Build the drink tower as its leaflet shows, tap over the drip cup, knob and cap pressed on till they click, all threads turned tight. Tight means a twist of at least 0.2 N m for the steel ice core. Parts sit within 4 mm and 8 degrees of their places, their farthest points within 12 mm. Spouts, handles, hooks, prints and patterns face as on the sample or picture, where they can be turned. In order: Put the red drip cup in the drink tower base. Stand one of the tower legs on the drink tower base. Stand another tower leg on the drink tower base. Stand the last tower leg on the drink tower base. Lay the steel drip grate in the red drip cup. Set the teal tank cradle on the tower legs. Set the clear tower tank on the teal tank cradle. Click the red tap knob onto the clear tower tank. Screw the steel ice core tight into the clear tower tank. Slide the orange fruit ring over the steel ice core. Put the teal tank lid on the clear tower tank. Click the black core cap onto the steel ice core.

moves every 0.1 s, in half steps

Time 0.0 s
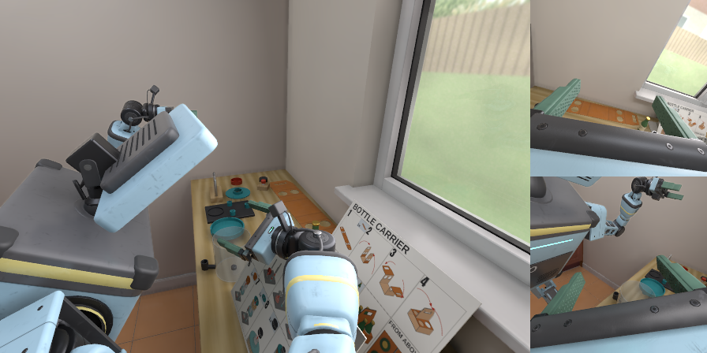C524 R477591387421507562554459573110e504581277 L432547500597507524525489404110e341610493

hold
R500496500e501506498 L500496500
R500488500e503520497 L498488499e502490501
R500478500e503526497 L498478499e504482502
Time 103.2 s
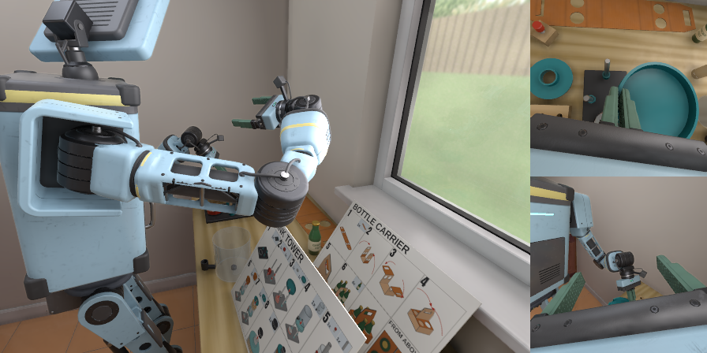C524 R478537459415506553546459579110e502560360 L454616512559581505507501400005e356611514

L506502491
hold
hold
L503504516498500502500
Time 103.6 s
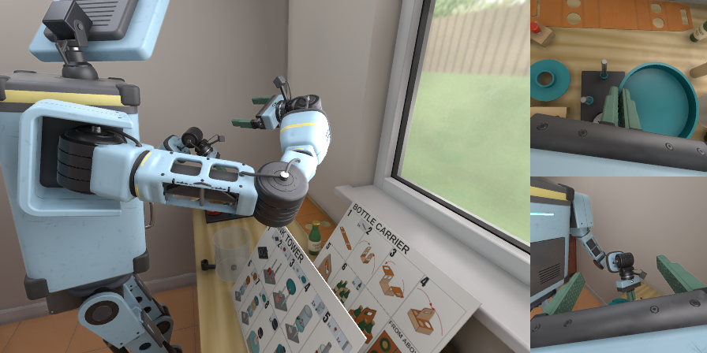C524 R478537459415506553546459579110e502560360 L455617511559581504506500400005e356611514

L508508531497502505500
L513510551495502505500
L517514564493502507500
L520518570493504507500
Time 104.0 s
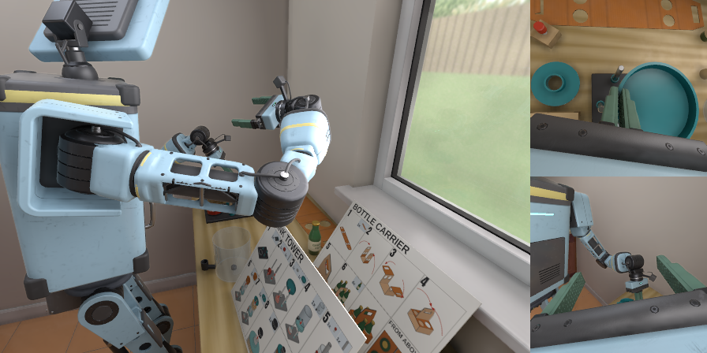C524 R478537459415506553546459579110e502560360 L458620523555584500505497400005e359608518

L520516568493504507500
L514512556495502507500
L509508539e517492507
L505504519498502502500
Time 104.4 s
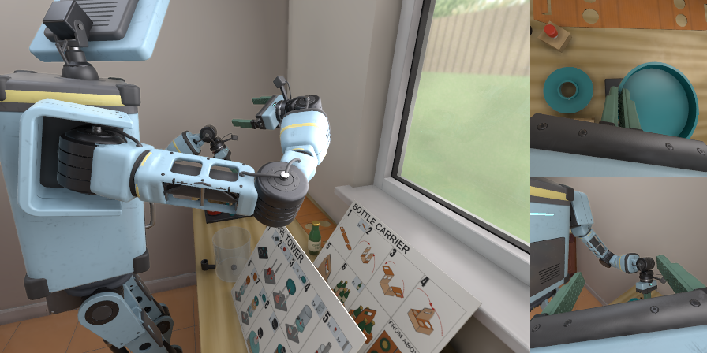C524 R478537459415506553546459579110e502560360 L461622534551586496503494400005e363605522

hold
hold
hold
hold
L500504498
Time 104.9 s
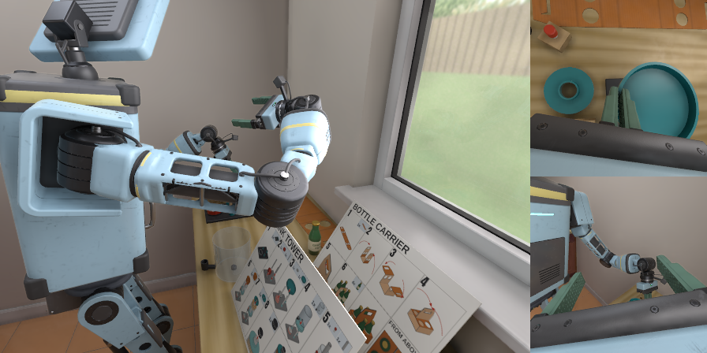C524 R478537459415506553546459579110e502560360 L461622534551586496502494400005e364605522

L500508498500500498500
L500510498
L498510500
L496508499
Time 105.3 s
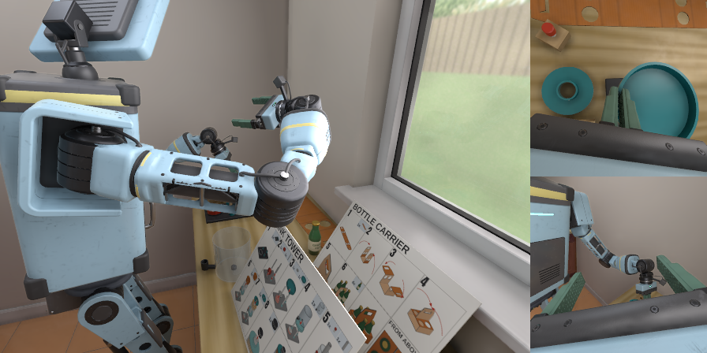C524 R478537459415506553546459579110e502560360 L461625534551586496502494400005e363605521

L491502497
L491500497501500496500
L491502497502500489500
L494506499503500483500
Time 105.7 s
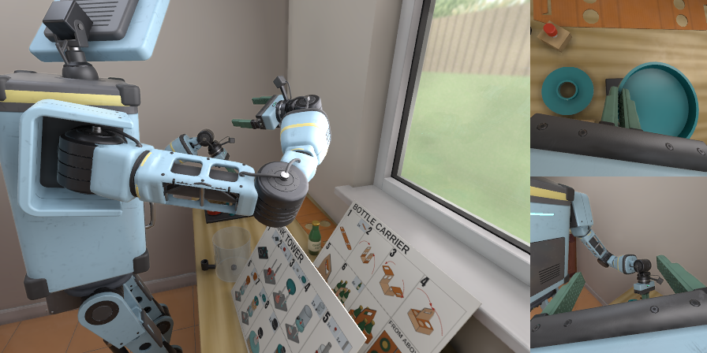C524 R478537459415506553546459579110e502560360 L459625534556583498503495400005e359607520

L496504499502500487500
L498500498501500494500
hold
hold
L500500500
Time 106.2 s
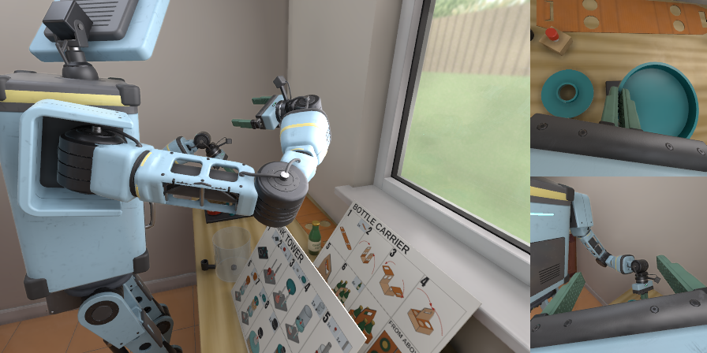C524 R478537459415506553546459579110e502560360 L459626534560580499502496400005e355608518

hold
L500500500
L500504500
L500510500
L500512498
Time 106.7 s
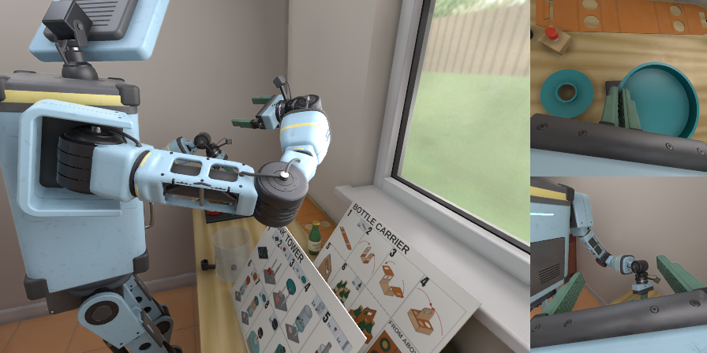C524 R478537459415506553546459579110e502560360 L459626534560580498503496400005e355608518

L500516498500502502500
L500518500
L500514500
L498516500
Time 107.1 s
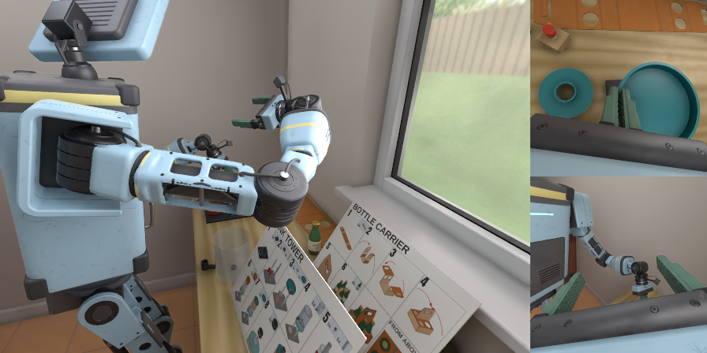C524 R478537459415506553546459579110e502560360 L459628534560580498502496400005e355608518

L498520500
L500500502500500500500
L500498500
hold
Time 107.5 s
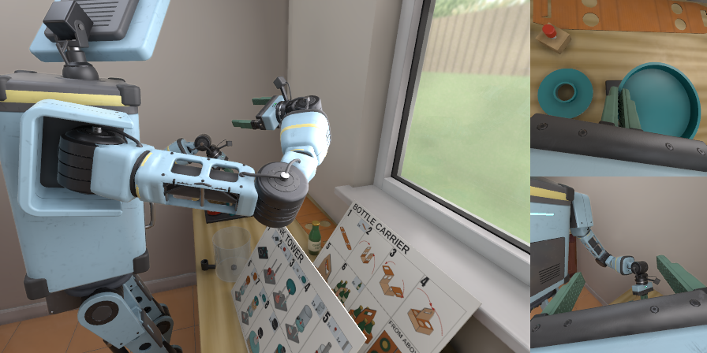C524 R478538459415506553546459579110e502560361 L459628534560580498502496400005e355609518

hold
hold
hold
L500502500500502502510
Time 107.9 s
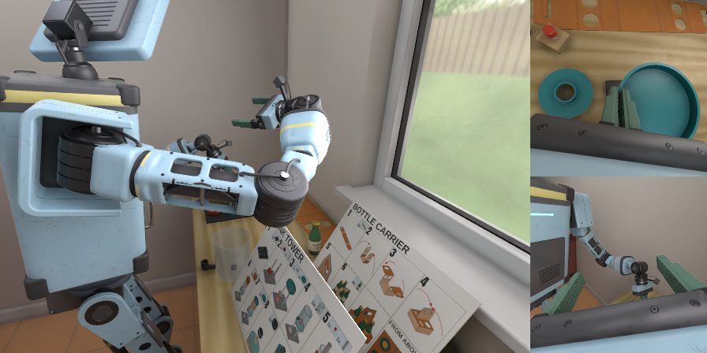C524 R478537459415506553546459579110e502560360 L459628534560580498502496400005e355608518

L498502498500502502509
hold
hold
L500500500
L500490500
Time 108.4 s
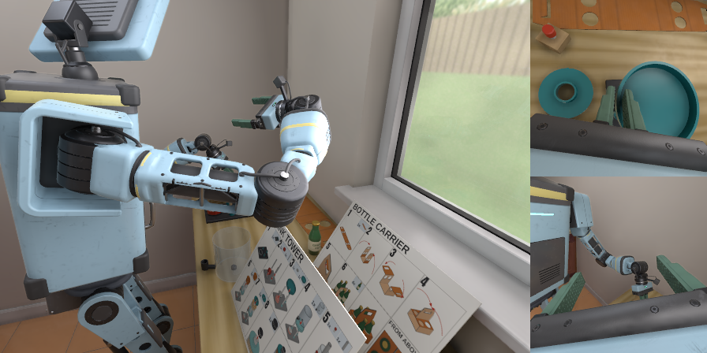C524 R478537459415506553546459579110e502560360 L459628533560580498501496400014e355608518

L500476500
L501466496
L500466490500500500486
L501476473
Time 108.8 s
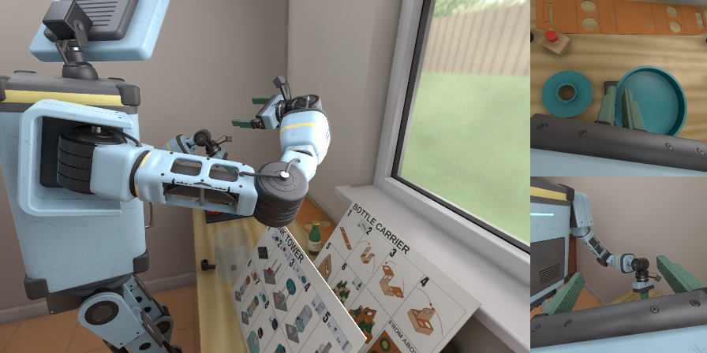C524 R478537459415506553546459579110e502560360 L459622532560580498501496400004e356607520

L504490453
L504504440
L504510440
L503518457
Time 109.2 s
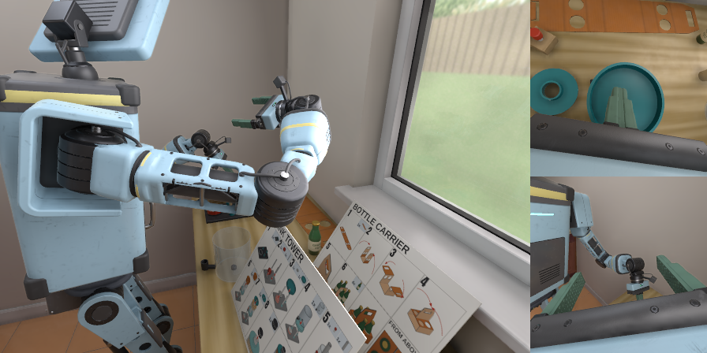C524 R478537459415506553546459579110e502560360 L459622521560580498502496400000e357609517

L502526475
L500520488
L499508496
L500502500
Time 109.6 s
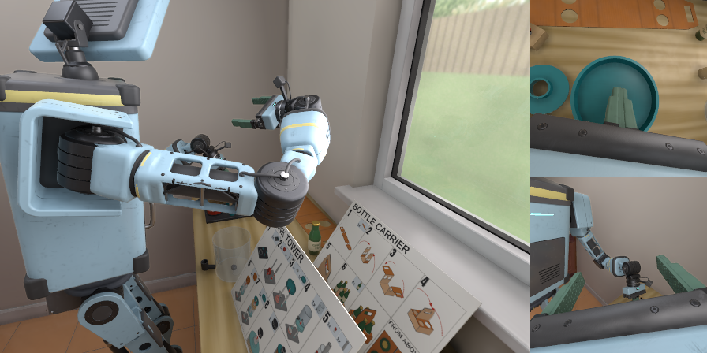C524 R478537459415506553546459579110e502560360 L460625518560580498501496400000e356611514

hold
hold
L500504500
L500508500
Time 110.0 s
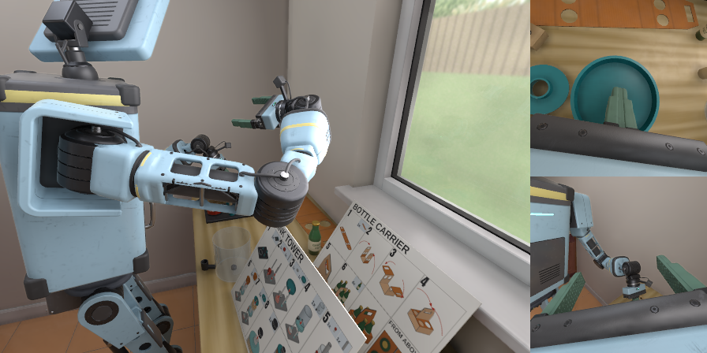C524 R478537459415506553546459579110e502560360 L460626518560580498501496400000e356611514

L500512500e498506488
L500512500e496506489
L500512500500498500500
L500512500
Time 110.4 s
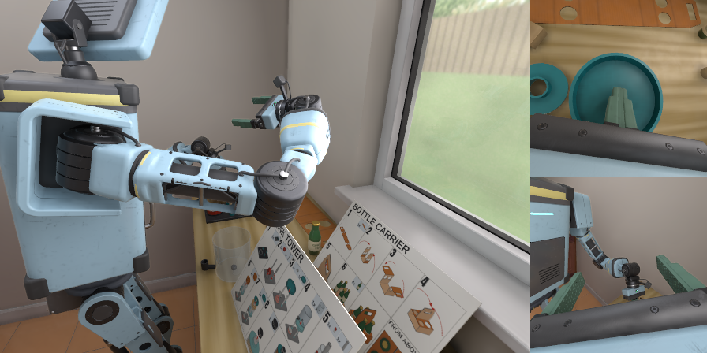C524 R478537459415506553546459579110e501560360 L460628518560580498502496400000e355612513

L500514500
L500518500500500500500
L500524500
L500528500
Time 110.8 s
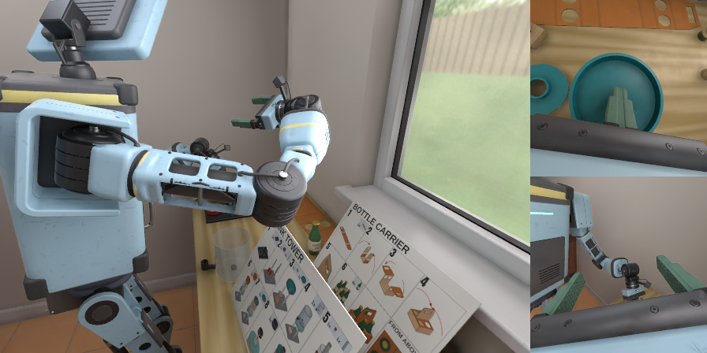C524 R478537459415506553546459579110e501560360 L460628518562579499502497400000e355612512

L500534500
L500538500
L500544500
R505502503 L503502504500500500500
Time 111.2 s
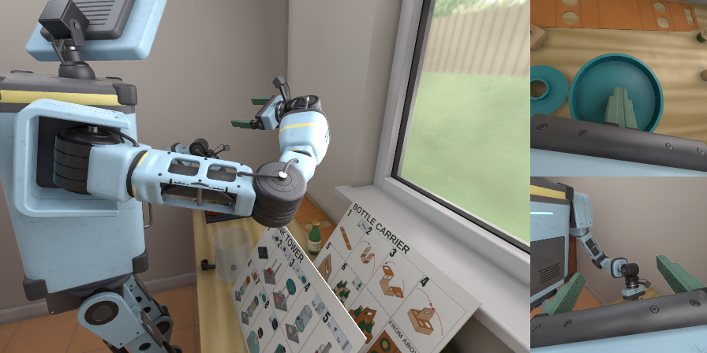C524 R477537458415506553546459579110e501560361 L460628518563578499502497400000e354612512

hold
hold
hold
hold
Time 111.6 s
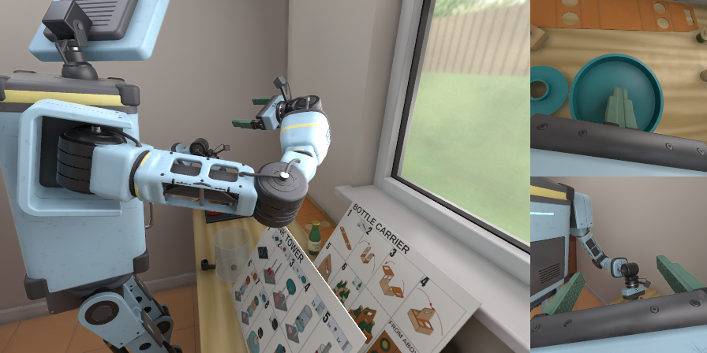C524 R478538459415506553546459579110e502560360 L460628518563578499502497400000e354612512

R500500502
hold
L496498501
L492492499
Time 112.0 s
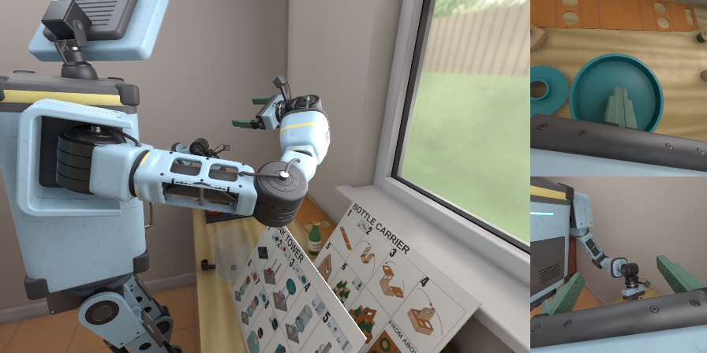C524 R478537459415507553546459579110e501560360 L460628518563578499502497400000e354612512

L484478499
L479466494500502500500
R500502500 L481462475500510500500
L490466453500516500539
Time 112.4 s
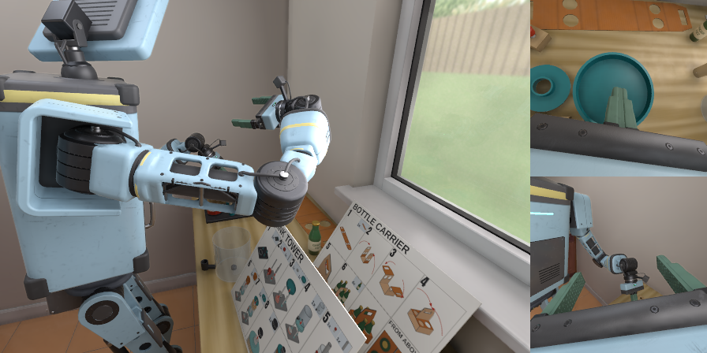C524 R478537459415507553546459579110e501560360 L456621516563578497499497400000e352611514

L506476430500522500500
L518488407500528500500
L524498394502532500500e541512479
L525502390502534500500e544514472
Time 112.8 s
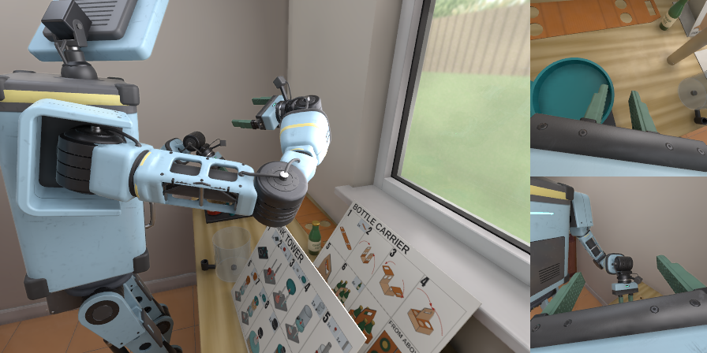C524 R478538459415507553546459579110e501560360 L459618497561578485479498402039e358612512

L525504388500534498500
L523506388500534498500
L523508386500534500500
L525506386502534500500
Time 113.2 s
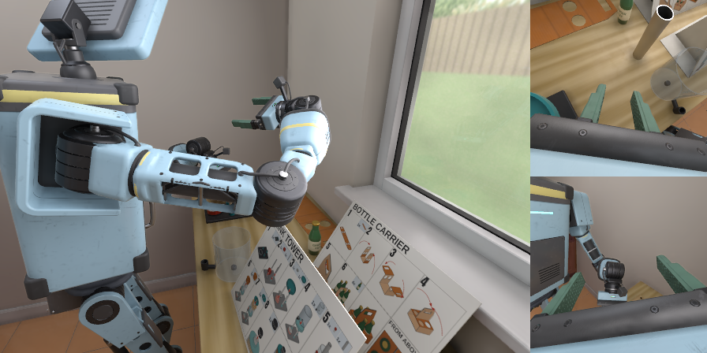C524 R478538459415506553546459579110e501560361 L464619473556577471455499411039e369614506

L523506390502534500500e556506462
L523504390500532498500
L521504401500528498500
L518504420500522500500
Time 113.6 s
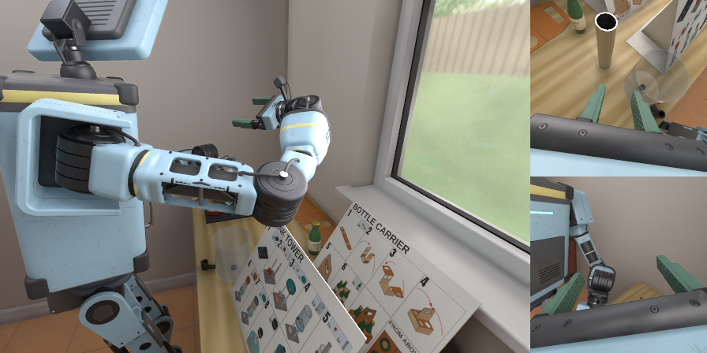C524 R478538459415506553546459579110e501560361 L469621449549577459436500424039e381614498

L513502445500512500500
L508502464500506500500
L503502483
L501500496
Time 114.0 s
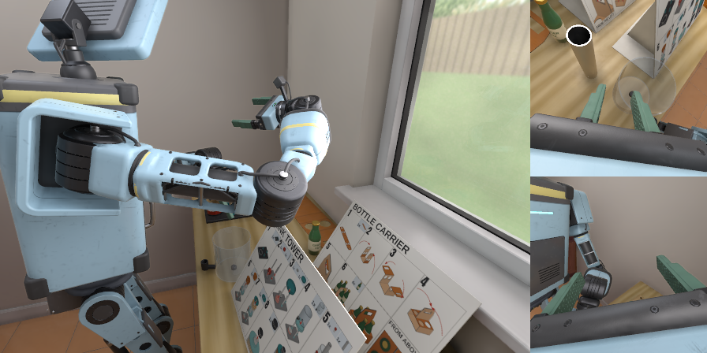C524 R478538459415506553546459579110e501560361 L471621441546577456431500428039e385614495

hold
hold
L504504497
L507512495
L512522490
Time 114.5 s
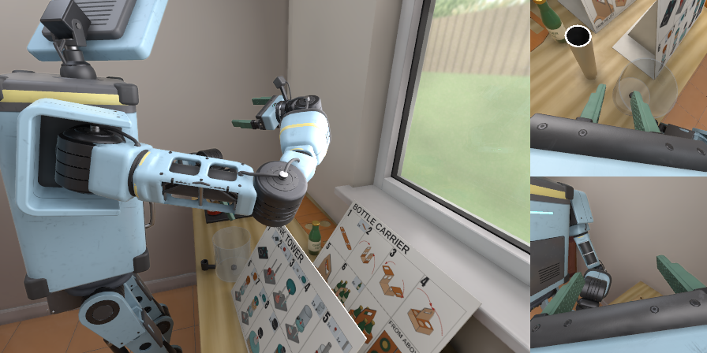C524 R478538459415506553546459579110e501560360 L472623440546577456431500428039e386614494

L517530483
L522540478498500498500
L526544475e503508473
L524540477e505506473
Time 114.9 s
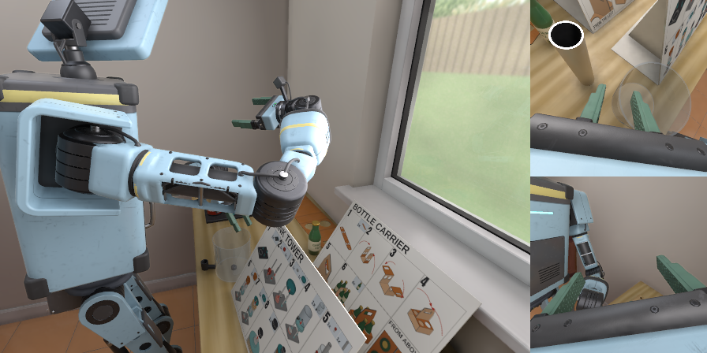C524 R478538459415506553546459579110e501560360 L477631435546577455431499428039e386615490

L519532480
L514522487
L507516493
L504506497
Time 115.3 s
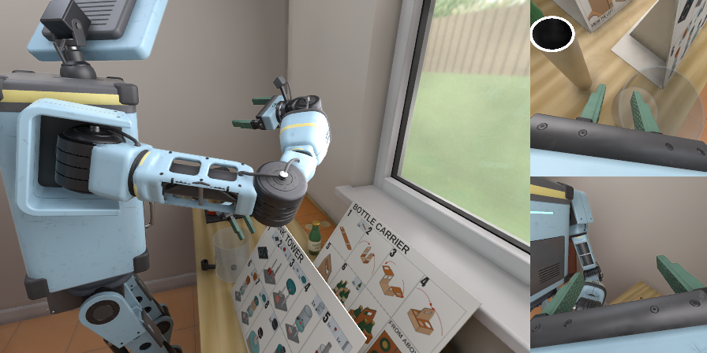C524 R478538459415506553546459579110e501560360 L480636432546577455431500428039e387616487

hold
L500500500500500500461
hold
hold
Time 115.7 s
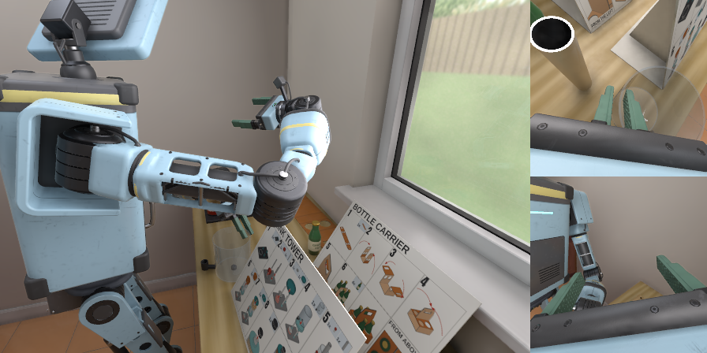C524 R478538459415506553546459579110e501560360 L480636432546577455431500428010e388616487

hold
hold
hold
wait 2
L502492502
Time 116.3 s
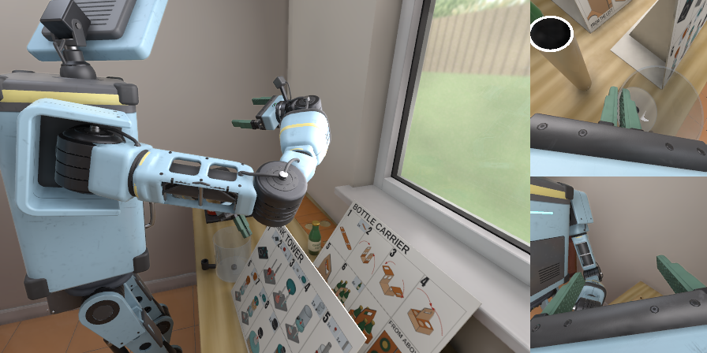C524 R478538459415506553546459579110e501560360 L480636432546577455431500428006e387616487

L500482502
L498460502
L497444509
L497428527
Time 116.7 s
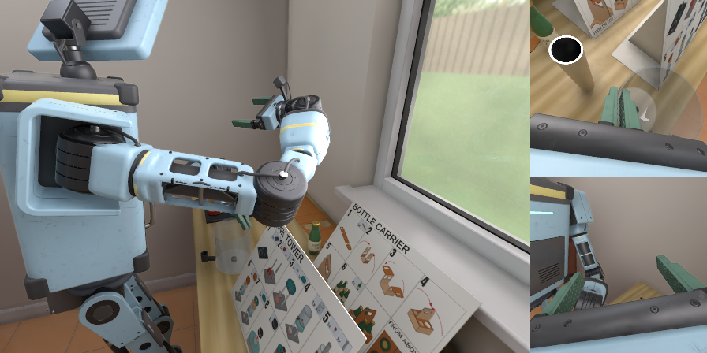C524 R478538459415506553546459579110e501560361 L480627434546577456431500428006e390614488

L493422544498496500500
L492418558e511484530
L490418569500494500500
L490418573500494500500
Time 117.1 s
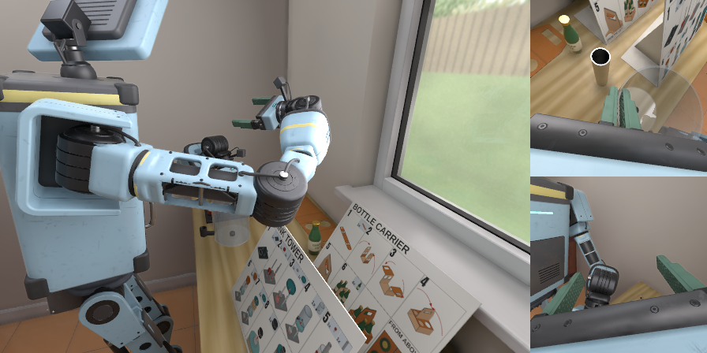C524 R478538459415506553546459579110e501560360 L478609447548577458433501425006e393610495

L491418575498494500500
L489424577498494500500
L488432581500494500500
L485448588500494500500e493480542
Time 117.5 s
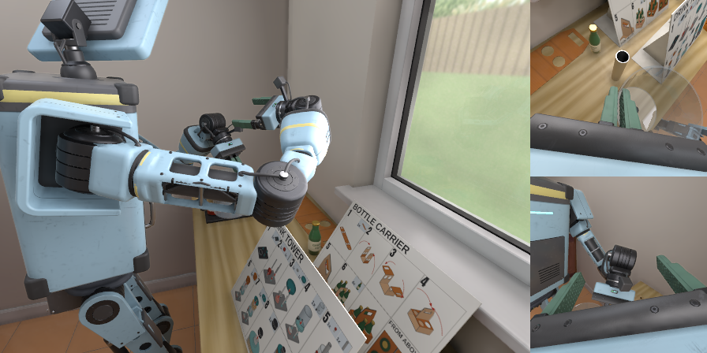C524 R478538459415506553546459579110e501560360 L475594464550577459436501423006e395604505

L482466595498492500500
L479484601498492500500
L478494605500494500500
L477500610500494500500e452494541
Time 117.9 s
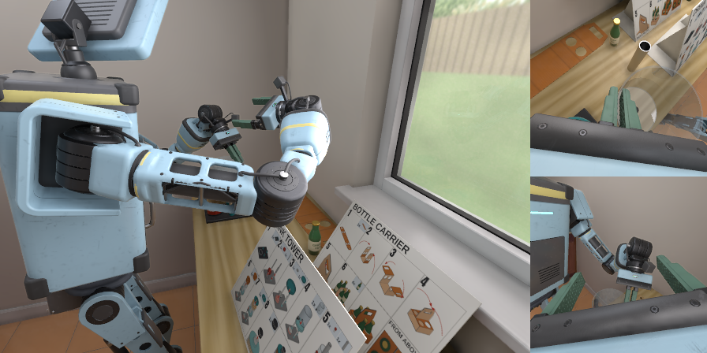C524 R478538459415506553546459579110e501560360 L471591487552577462440501420006e388601515

L477500610498492500500
L476500606498492500500
L476500608500492500500
L476500608500492500500e465484531
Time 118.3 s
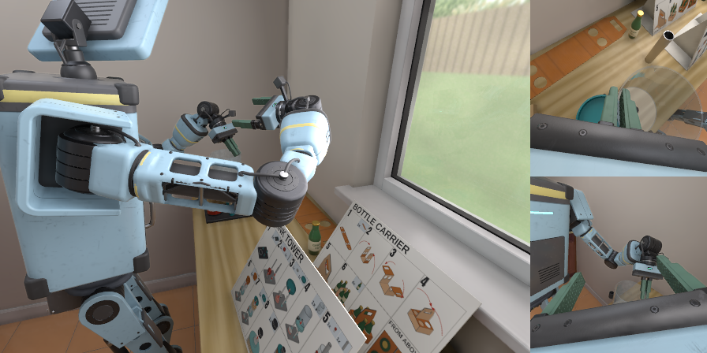C524 R478538459415506553546459579110e501560360 L466591510554576465445501417006e378598524

L478500605498492502500e472484525
L486504596498494502500e480482524
L494504584e489482520
L502504557500498500500
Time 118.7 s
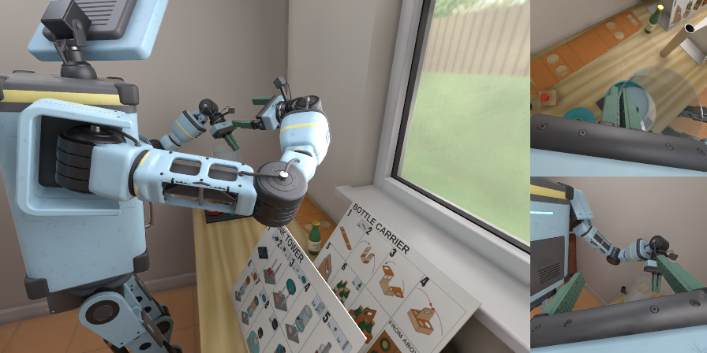C524 R478538459415506553546459579110e501560360 L463592530555576466448500415006e373595529

L504500534
L502500514
hold
hold
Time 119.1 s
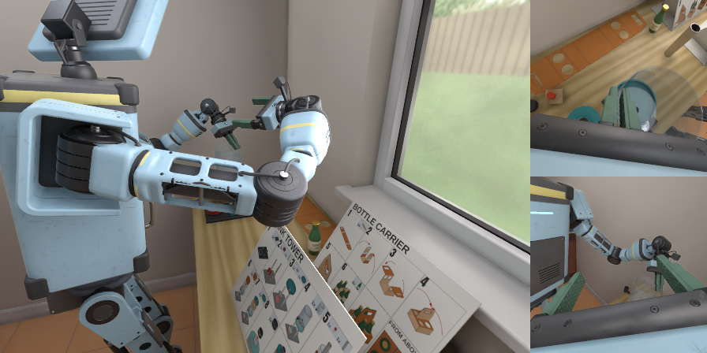C524 R478538459415506553546459579110e501560360 L464592533556576467448501415006e373593530

L506508491498494502500
L516520485498490502500
L519524480498490502500
L515520483498490502500
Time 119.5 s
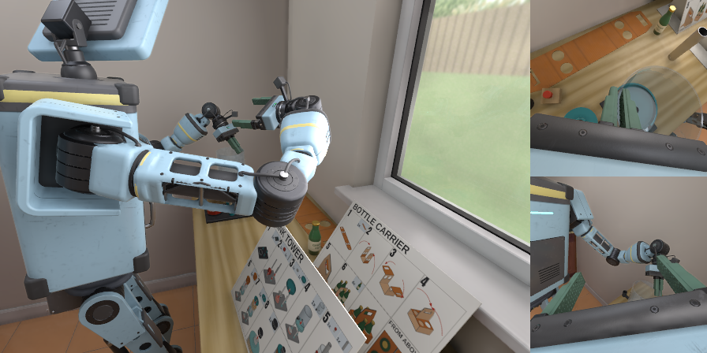C524 R478538459415506553546459579110e501560360 L467596530557577471454501411006e374596528

L508512488
hold
L500498500
hold
hold
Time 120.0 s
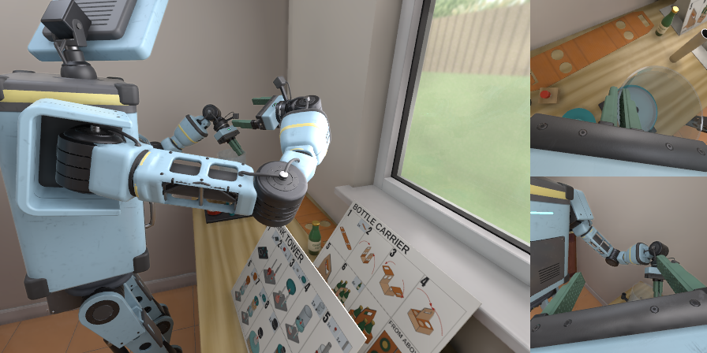C524 R478538459415506553546459579110e501560361 L468597529557577472455500411006e374597527

L498502500
L498506500
L498510500
L500510500
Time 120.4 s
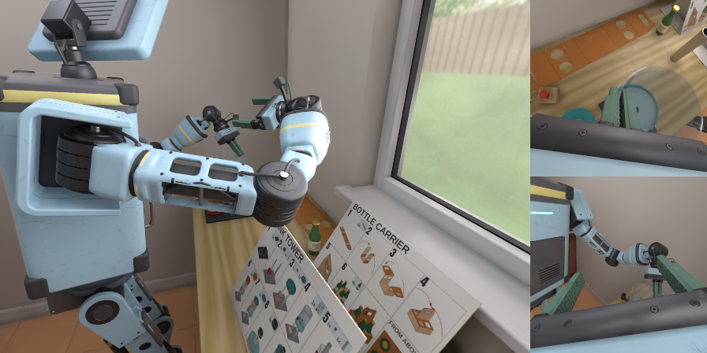C524 R478538459415506553546459579110e501560360 L468599529557577472455500411006e374597527

L500510500
L500510500
L500510500
L500510500
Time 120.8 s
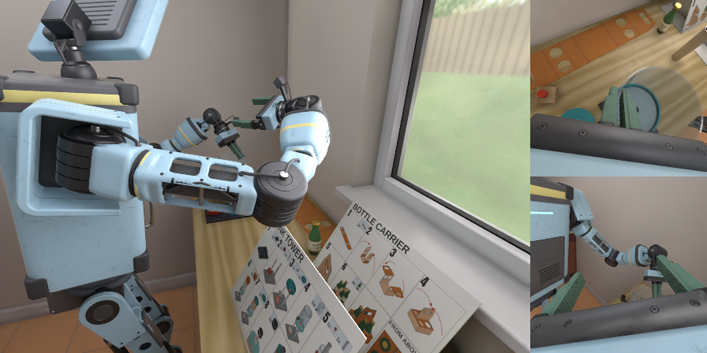C524 R478538459415506553546459579110e501560360 L468602529557577471455500411006e373598526

L498510500
L498510500
L498510500
L500514500
